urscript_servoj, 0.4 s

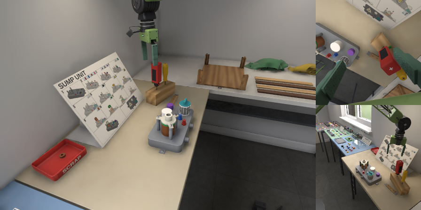R joints 8 48 78 1 58 -76, 978 -130 262, -6 2 -100, 92 -38 -6, 104. Torso joints 761. Camera 387 480 546, 56 -63 -53, -75 -66 -2
servoj([0.1434, 0.8304, 1.3601, 0.0113, 1.0143, -1.3332])
rq_move(0)
set_torso([0.761])

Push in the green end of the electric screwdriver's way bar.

servoj([0.1626, 0.9760, 0.9884, -0.0150, 1.2773, -1.6379])
